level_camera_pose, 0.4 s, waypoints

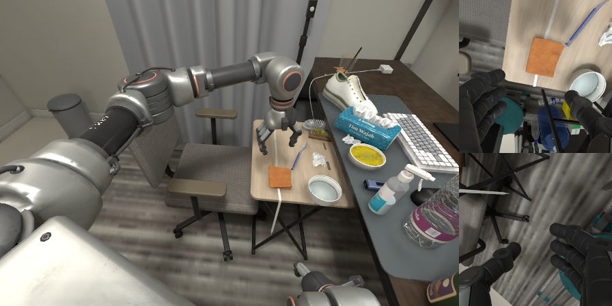R 198 645 154, -2 91 40, 40 38 -84, 36, tips 0 -28 145, 23 26 147, 0 26 147, -23 26 147. L 157 472 514, 9 100 1, 99 -9 7, 74, tips 0 46 145, 23 -45 147, 0 -45 146, -23 -45 147. Base. Head 28 45. Camera 1312, 0 71 71, 100 0 0
R549661289498591540540538416036t500500500i500500500m500500500r500500500 L539618378509600501599491507074t500500500i500500500m500500500r500500500 B500500500 E500500

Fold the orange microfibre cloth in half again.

done
